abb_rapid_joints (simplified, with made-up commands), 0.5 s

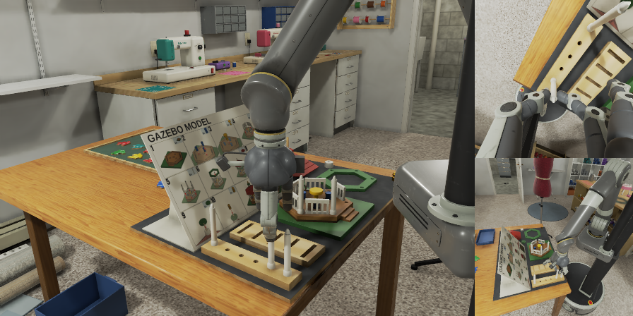R joints -89 21 -13 126 -1 38 68, 154 411 124, 0 0 -100, 99 -15 0, 8, tips 0 -17 175, 30 104 172, 0 14 177, -30 104 172. Torso joints 696. Base. Camera -574 468 527, 94 1 -33, -1 -100 -4
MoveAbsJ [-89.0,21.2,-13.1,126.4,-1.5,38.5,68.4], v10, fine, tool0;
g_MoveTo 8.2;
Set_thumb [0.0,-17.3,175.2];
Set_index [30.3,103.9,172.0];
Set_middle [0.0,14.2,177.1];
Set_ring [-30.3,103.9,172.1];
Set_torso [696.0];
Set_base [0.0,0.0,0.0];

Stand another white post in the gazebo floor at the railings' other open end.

MoveAbsJ [-90.0,11.3,-14.8,124.1,-9.8,52.3,67.5], v200, fine, tool0;
g_MoveTo 0.0;
Set_thumb [0.0,-11.4,173.0];
Set_index [30.3,94.6,176.1];
Set_middle [0.0,4.9,173.2];
Set_ring [-30.3,97.5,175.6];
